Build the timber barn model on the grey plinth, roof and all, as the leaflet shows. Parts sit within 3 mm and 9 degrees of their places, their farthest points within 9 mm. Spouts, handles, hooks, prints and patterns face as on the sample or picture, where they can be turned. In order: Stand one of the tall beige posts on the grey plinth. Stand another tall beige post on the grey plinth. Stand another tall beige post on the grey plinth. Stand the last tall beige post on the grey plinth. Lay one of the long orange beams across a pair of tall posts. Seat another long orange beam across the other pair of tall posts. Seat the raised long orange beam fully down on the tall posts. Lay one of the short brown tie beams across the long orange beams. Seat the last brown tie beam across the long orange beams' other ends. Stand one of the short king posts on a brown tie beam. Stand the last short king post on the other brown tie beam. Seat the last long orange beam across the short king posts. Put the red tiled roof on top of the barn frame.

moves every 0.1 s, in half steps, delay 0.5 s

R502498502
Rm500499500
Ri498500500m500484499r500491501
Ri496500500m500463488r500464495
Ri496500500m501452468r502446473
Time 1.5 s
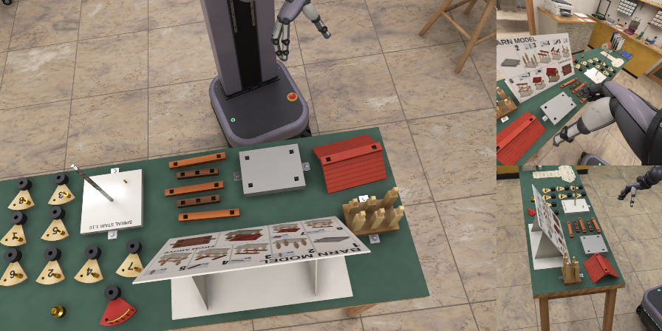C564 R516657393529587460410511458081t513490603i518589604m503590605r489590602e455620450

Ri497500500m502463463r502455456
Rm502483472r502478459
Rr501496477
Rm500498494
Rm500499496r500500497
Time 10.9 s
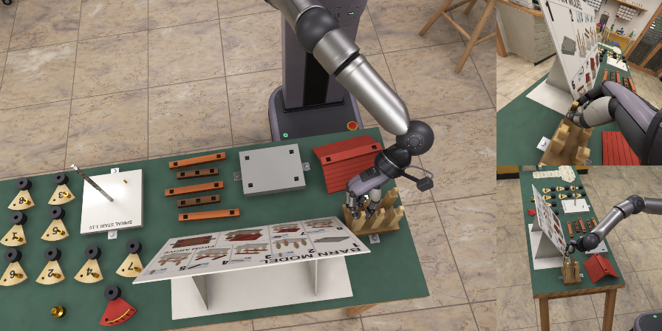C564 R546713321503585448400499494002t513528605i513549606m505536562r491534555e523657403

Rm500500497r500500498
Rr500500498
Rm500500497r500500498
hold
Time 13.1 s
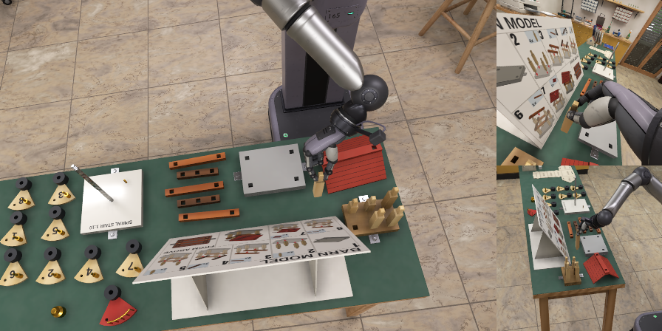C564 R520697339503585447400499494001t513529604i513548605m506538553r491535548e495633414

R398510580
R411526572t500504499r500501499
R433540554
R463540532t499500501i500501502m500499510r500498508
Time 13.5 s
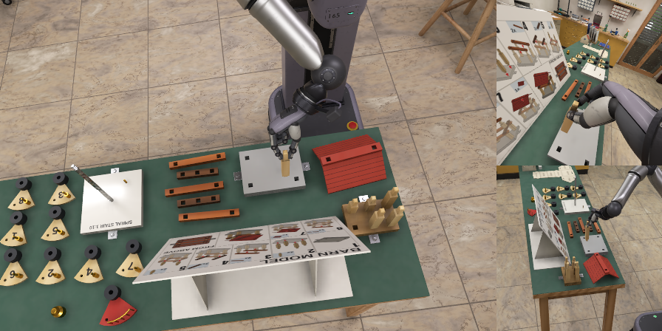C564 R502697353503585448400500494001t513529604i513548605m506538553r491535548e478628426

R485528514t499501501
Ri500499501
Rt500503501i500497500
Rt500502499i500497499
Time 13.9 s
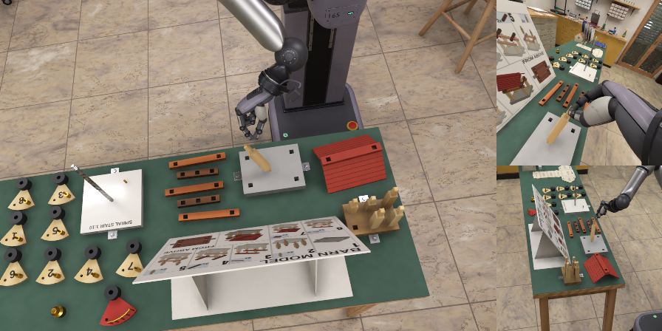C564 R484698366503585448400500494000t514534603i514543603m506538553r491535547e461630440

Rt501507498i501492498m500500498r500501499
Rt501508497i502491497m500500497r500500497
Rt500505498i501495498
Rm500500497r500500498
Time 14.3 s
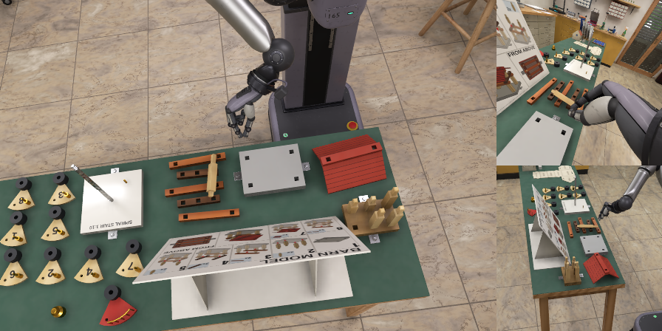C564 R480704370503585448400500494000t513533604i514544606m506537562r491533555e457633442

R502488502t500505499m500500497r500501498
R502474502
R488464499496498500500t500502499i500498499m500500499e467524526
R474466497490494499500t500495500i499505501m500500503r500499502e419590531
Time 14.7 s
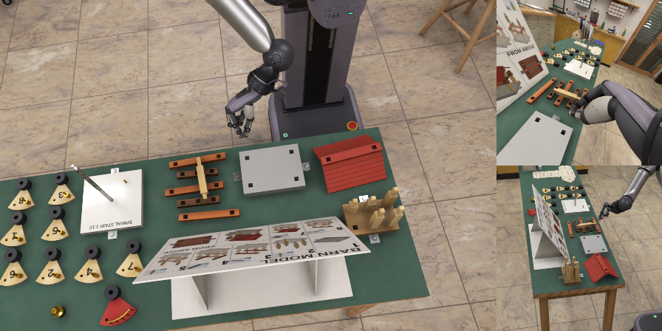C564 R480704370503585448400500494000t513534604i514543605m506537560r491534553e457633442

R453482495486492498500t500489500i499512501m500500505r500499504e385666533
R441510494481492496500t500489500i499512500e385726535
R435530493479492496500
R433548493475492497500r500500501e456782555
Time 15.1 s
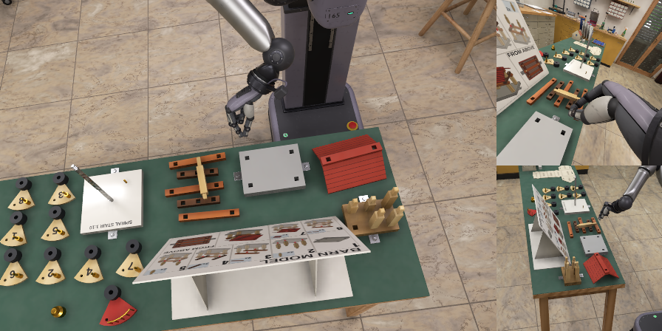C564 R480702370503585448400500494000t512534605i514543605m506537557r491535551e456633444

R427558494474492497500e492758575
R413568495472492497500e517708601
R399574497470492499500
R401578499472492499500
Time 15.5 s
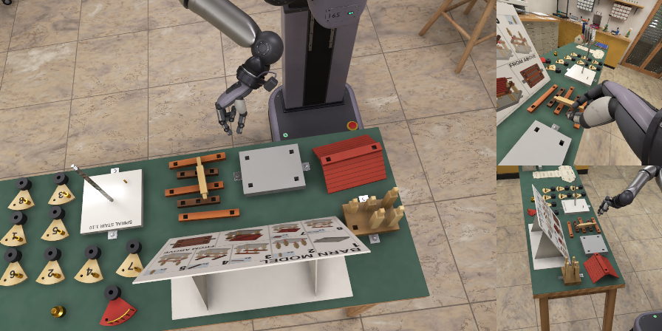C564 R474699369506582443401501490005t512526605i513552606m506537561r491534554e442653448

R421582499476494501500
R446582500484494500500
R472572499
R488554499496498500500e517524522
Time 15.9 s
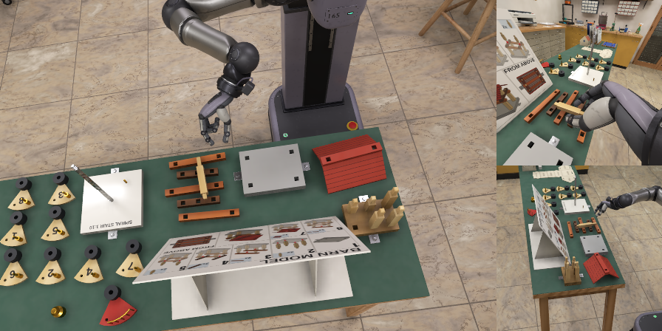C564 R461708366514572432401502483011t512523604i513556605m506537562r491534555e438700463

R498530500
R502514500
hold
hold
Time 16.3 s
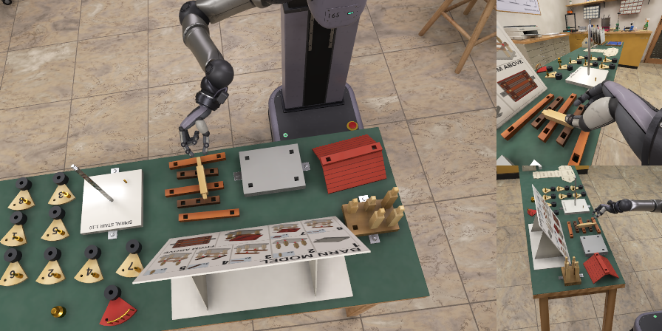C564 R449720366516563424402500479011t512523604i513556605m506537562r491534555e443710474

hold
hold
hold
R504498498
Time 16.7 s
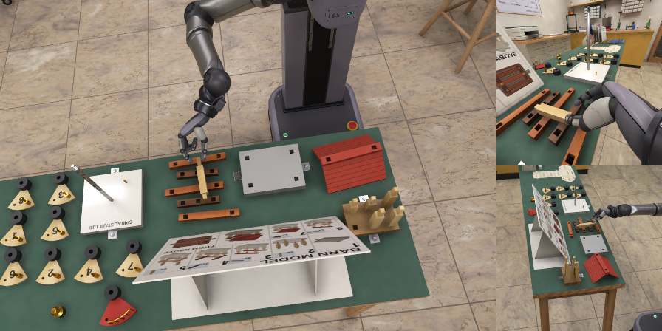C564 R447727366517562423402500478011t512523604i513556605m506537562r491534555e445713477

hold
hold
R502500498
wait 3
R502510502
